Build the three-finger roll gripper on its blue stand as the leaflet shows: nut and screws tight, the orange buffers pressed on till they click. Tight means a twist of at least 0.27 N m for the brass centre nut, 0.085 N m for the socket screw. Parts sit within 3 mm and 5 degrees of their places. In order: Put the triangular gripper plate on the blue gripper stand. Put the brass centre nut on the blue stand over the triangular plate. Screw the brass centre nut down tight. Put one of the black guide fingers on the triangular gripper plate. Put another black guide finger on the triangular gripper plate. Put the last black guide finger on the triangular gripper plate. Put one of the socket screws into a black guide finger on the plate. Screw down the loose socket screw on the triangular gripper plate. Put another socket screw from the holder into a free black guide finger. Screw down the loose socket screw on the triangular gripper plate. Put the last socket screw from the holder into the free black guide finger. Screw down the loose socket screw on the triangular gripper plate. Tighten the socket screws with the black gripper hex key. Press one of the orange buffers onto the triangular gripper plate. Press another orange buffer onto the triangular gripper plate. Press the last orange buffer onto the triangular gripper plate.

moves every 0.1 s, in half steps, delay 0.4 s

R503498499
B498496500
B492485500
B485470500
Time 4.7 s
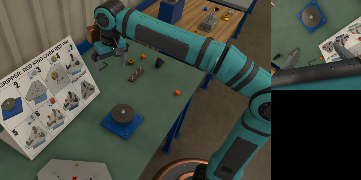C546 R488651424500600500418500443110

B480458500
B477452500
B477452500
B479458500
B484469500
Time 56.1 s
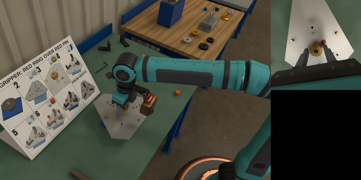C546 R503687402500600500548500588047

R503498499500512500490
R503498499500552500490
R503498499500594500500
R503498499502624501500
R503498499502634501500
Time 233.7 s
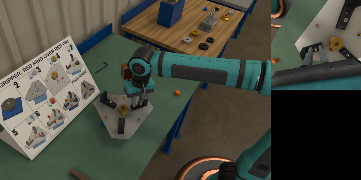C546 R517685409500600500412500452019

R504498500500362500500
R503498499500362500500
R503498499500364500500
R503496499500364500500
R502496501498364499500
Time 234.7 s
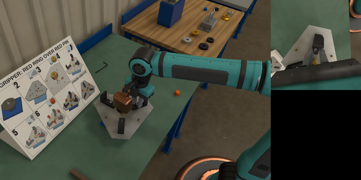C546 R517685409500600501585501447019

R503498499501362498500
R503498499501370498500
R501498498500410500500
R500498500500454500500
hold
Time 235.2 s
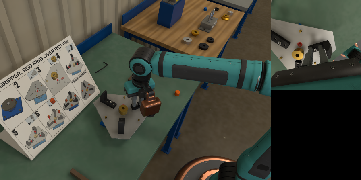C546 R517685410499600500593500537019

R503496499500498500481
hold
hold
hold
R503498499500508500500
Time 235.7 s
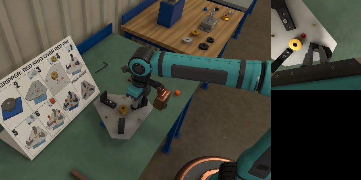C546 R517685410500600500554500584019

R503498499500548500500
R503498499500592500500
R503498499500622500500
R503498499500632500500
R503498499499636502500
R503498499499636502500
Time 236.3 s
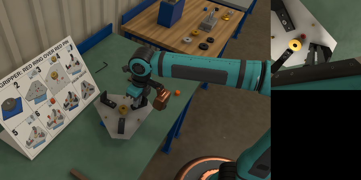C546 R517685410500600500557500582009

R503498499499636502500
R503498499499636502500
R503498499499638502500
R503498499501638503500
R503498499502636501500
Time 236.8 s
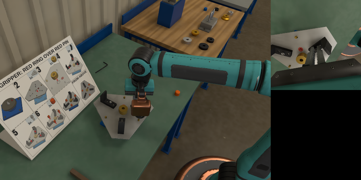C546 R517685410500600500600500494009

R503498499502636501500
R503498499500636500500
R503498499501638503500
R503498499501636503500
R503498499502636501500
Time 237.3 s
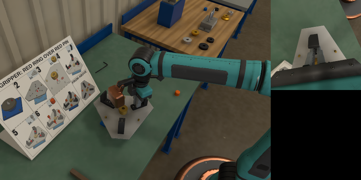C546 R517685410500600500553500415009

R503498499500636500500
R503498499500638500500
R502498501500638500500
R502498501500636500500
R502498501500636500500
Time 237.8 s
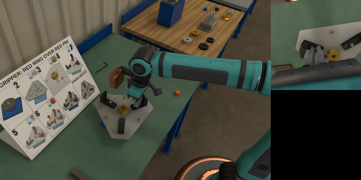C546 R517685409499600500445500416009

R502498501500636500500
R503498499500636500500
R503498499500636500500
R503498499500636500500
R503498499500638500500
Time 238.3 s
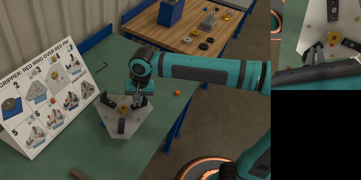C546 R517685409500600500400500506009

R503498499499638502500
R503498499499630502500
R503498499499590502500
R503498499498546499500
hold
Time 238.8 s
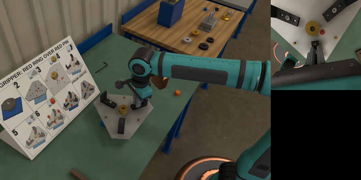C546 R517685409500600501455499589009

hold
hold
hold
hold
R503498499500500500515
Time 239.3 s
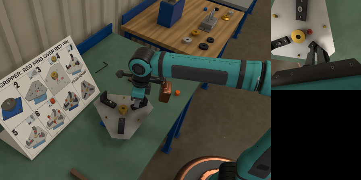C546 R517685410500600501514499599009

R503498499500500500510
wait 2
R503496499500474500500
R503496499500430500500
R503496499500390500500
R502498501500370500500
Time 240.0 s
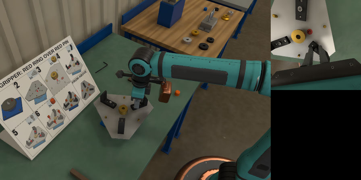C546 R517685409500600500514500599019

R502498501500364500500
R503498499500364500500
R503498499502364501500
R503498499502364501500
R503498499502362501500
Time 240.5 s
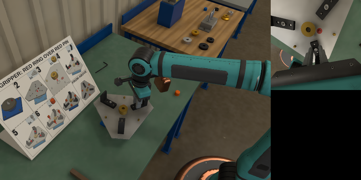C546 R517685410500600500452500588019

R503496499500362500500
R503496499500364500500
R503498499500364500500
R503498499500364500500
R503498499500364500500
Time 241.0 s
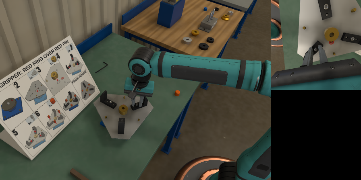C546 R517685410500600501400500502019

R502496501500364500500
R502498501500364500500
R502498501500362500500
R503498499500362500500
R504498500500362500500
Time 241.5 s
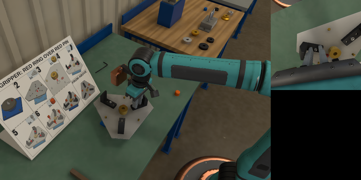C546 R517685409500600501448501415019

R504496500500364500500
R503498499498364499500
R502498501498364499500
R502498501500364500500
R503496499500364500500
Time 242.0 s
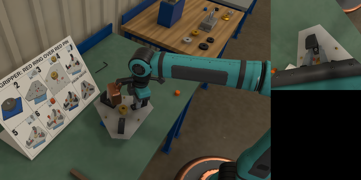C546 R517685409500600501548501412019

R503496499500364500500
R501498498501364498500
R500498500501364498500
R503498499501362498500
R503498499500388500500
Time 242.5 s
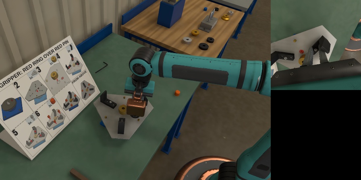C546 R517685410499600500599501486019

R503498499500432500500
hold
hold
R503498499500500500481
hold
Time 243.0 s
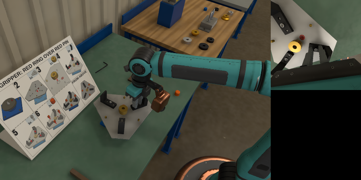C546 R517685410500600500564500577019

hold
hold
R503498499500526500500
R503498499500570500500
R503498499500608500500
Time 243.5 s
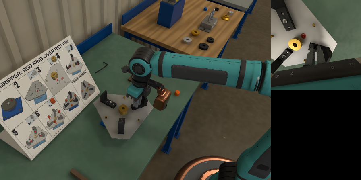C546 R517685410500600500554500584008

R503498499500628500500
R503498499500634500500
R503498499499638502500
R503498499499638502500
R503498499499636502500
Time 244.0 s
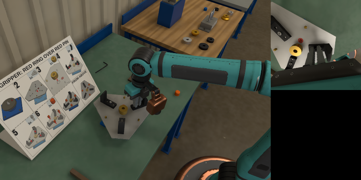C546 R517685410500600500579500561008

R503498499499636502500
R503498499499636502500
R503498499502638501500
R503498499502636501500
R503498499502636501500
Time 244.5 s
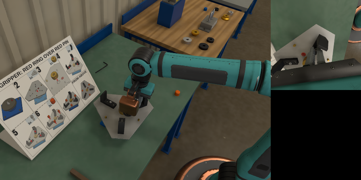C546 R517685410500600500589500454008

R503498499499636502500
R503498499499638502500
R503498499500638500500
R503498499500636500500
R503498499500636500500
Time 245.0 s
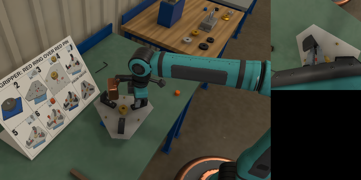C546 R517685410500600500505500400008

R503498499500636500500
R503498499500636500500
R503498499500636500500
R503498499500636500500
R503498499500638500500
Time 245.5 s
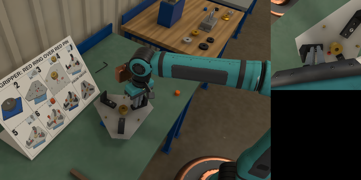C546 R517686410500600500416500446008

R503498499500638500500
R503498499500636500500
R503498499500636500500
R503498499498636499500
R503498499497636501500
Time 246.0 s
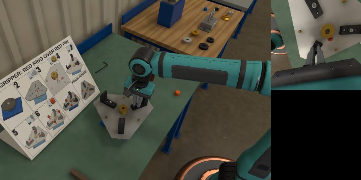C546 R517686410499600500411499546008

R503498499499612502500
R503498499500568500500
hold
hold
hold
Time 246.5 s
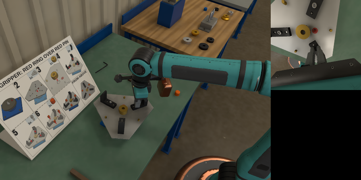C546 R517686410500600501484499599008

hold
R503496499500500500514
R503496499500500500511
hold
hold
R502498501499478502500
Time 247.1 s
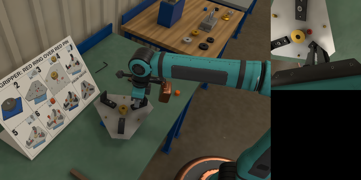C546 R517686410500600501514499599008

R503498499500438500500
R503498499500402500500
R503498499500384500500
R503498499500380500500
R503498499500380500500
